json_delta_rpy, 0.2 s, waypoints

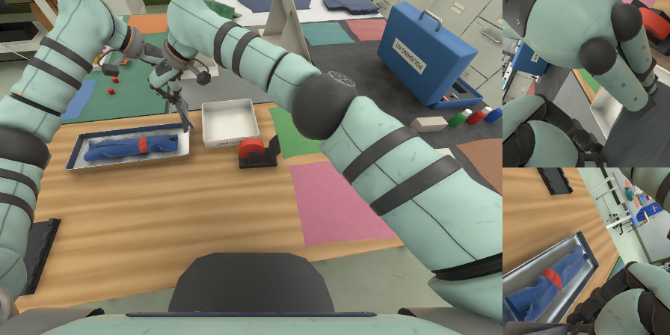R 545 212 1014, 24 5 -97, -23 97 0, 0, tips 12 30 105, 18 39 105, 3 39 105. L 618 224 1013, 24 5 -97, -22 97 0, 0, tips 13 -31 106, 18 -43 106, 2 -41 106. Base. Head 0 52. Camera 132 4 1349, 51 0 -86, 0 -100 0

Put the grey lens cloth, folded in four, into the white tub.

{"right": {"position": {"x": 4.0, "y": -2.0, "z": -2.0}, "rotation": {"roll": 0.0, "pitch": 0.3, "yaw": -0.1}, "thumb": {"thumb_x": 4.3, "thumb_y": 27.2, "thumb_z": -12.5}, "index": {"index_x": -3.1, "index_y": -16.7, "index_z": -8.9}, "middle": {"middle_x": 1.0, "middle_y": -8.2, "middle_z": -4.9}}, "left": {"position": {"x": 4.0, "y": -2.0, "z": -2.0}, "rotation": {"roll": -0.1, "pitch": 0.0, "yaw": 0.0}, "thumb": {"thumb_x": 2.1, "thumb_y": -30.3, "thumb_z": -14.0}, "index": {"index_x": -2.6, "index_y": 20.0, "index_z": -10.1}, "middle": {"middle_x": 2.3, "middle_y": 8.3, "middle_z": -4.6}}, "base": {"forward": -0.2, "left": 0.3, "turn_left": 0.0}}
